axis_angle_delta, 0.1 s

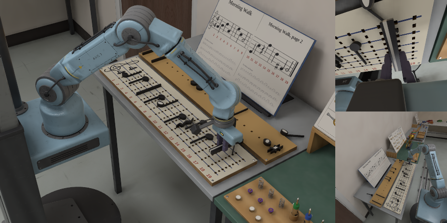R 423 -436 51, 0 0 -100, 0 -100 0, 17. Base. Camera -312 -1283 1038, 42 67 -61, 84 -54 -1

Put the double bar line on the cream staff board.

position: -1.0 -3.7 -1.1; rotation: -0.89 -0.42 -0.17 0.3; gripper: 0.9
base: 0.0 0.0 0.0
